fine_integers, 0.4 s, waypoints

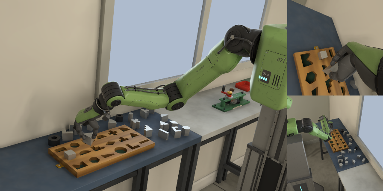R 485 -469 118, -25 -12 -96, 66 -75 -8, 22, tips 14 25 124, 25 58 126, 6 66 125, -10 43 55. Camera 1143 562 786, -62 -70 -37, -77 62 12
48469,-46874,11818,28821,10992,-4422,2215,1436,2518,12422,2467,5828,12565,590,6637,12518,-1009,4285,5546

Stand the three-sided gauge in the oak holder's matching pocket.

33709,-45768,9466,30365,4602,-4889,725,1716,4372,11927,2190,4759,12158,593,5871,12257,-1005,4204,5594
